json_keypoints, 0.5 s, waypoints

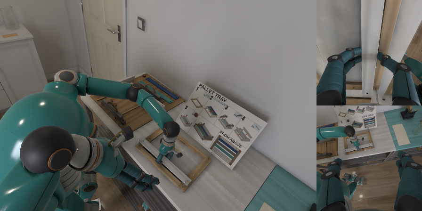R 283 -323 1258, 63 25 -73, 31 -95 -6, 126, tips 0 -75 146, 12 74 147, -12 74 147. L 485 -100 848, -1 2 -100, -87 -49 1, 31, tips 0 25 145, 12 -23 147, -12 -23 146. Base. Camera 220 -587 1683, 28 70 -66, 95 -29 10
{"right": {"points": [206.9, -353.9, 1346.2, 259.6, -254.2, 1262.5, 305.6, -392.6, 1254.0], "thumb": [0.0, -74.9, 145.6], "index": [11.5, 73.6, 146.7], "middle": [-11.5, 73.6, 146.7]}, "left": {"points": [487.2, -101.6, 968.2, 463.4, -112.1, 848.3, 507.5, -87.3, 848.1], "thumb": [0.0, 24.5, 145.2], "index": [11.5, -23.1, 146.6], "middle": [-11.5, -23.2, 146.1]}, "base": [0.0, 0.0, 0.000]}

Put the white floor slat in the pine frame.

{"right": {"points": [207.1, -354.0, 1346.2, 259.8, -254.2, 1262.5, 305.8, -392.6, 1254.0]}, "left": {"points": [484.2, -97.8, 973.0, 470.0, -106.8, 852.9, 501.1, -89.4, 853.2], "thumb": [0.0, 9.7, 140.6], "index": [11.5, -9.8, 142.6], "middle": [-11.5, -11.0, 142.4]}, "base": [-0.2, 0.1, 0.000]}
